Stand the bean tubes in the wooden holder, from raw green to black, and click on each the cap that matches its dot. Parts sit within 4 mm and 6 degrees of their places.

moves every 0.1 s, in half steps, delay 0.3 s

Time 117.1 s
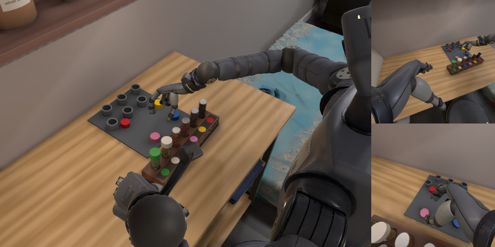C545 R486700455471585457417500556048t515515624i524578625m507578625r490541565l479539559e598659485 L490637331536585537581492442096t515512623i521394624m504394625r487393622l472396602e511650245

R541554552e538494503
R526550531
R510542513
R501530503
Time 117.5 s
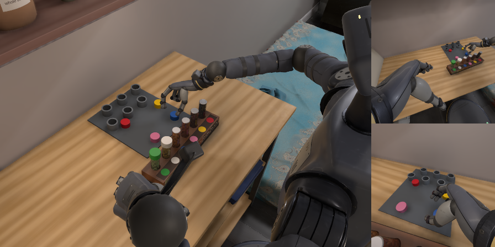C545 R496711473468584456420500560048t515515624i524578625m507578625r490541566l479539559e610659487 L491637332536586537581492442096t515512623i521394624m504394625r487393622l472396602e511650245

hold
hold
R501498498
hold
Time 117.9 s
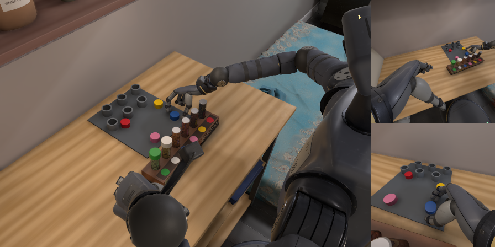C545 R499721477468584456420500560048t515515624i524578625m507578625r490541566l479539559e612660486 L491637332536586537581492442096t515512623i521394624m504394625r487393622l472396602e511650245

R500500500t500505500i500495500m500496500
R500502500
Rt500505500i500496500m500496500
R500502500t500504500i500496500m500496500
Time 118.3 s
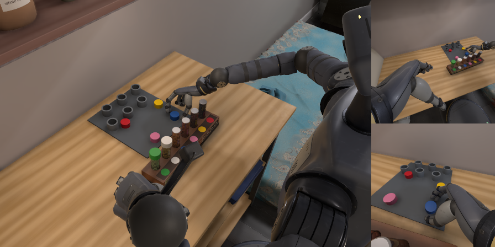C545 R499721477468584457420500560048t515515624i524578625m507578625r490541566l479539559e612660486 L491637332536586537581492442096t515512623i521394624m504394625r487393622l472396602e511650245

Rt500504500i500496500m500496500
Rt500504500i500496500m500496500
Rt500504500i500496500m500496500
Rt500499500i500501500m500496500
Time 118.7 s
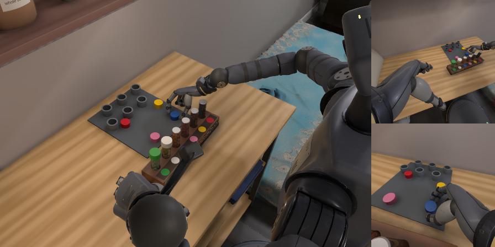C545 R499721477468584457420500560037t515521624i524573625m507573625r490541566l479539559e612660486 L491637332536586537581492442096t515512623i521394624m504394625r487393622l472396602e511650245

R501488498t500502499i499500500m499500500
R501468498t501507499i499498500m499499500r500500498l500500499
R500444496500498500500t501508499i500497500r500500497l500500497
R499422487500494500500t500505499
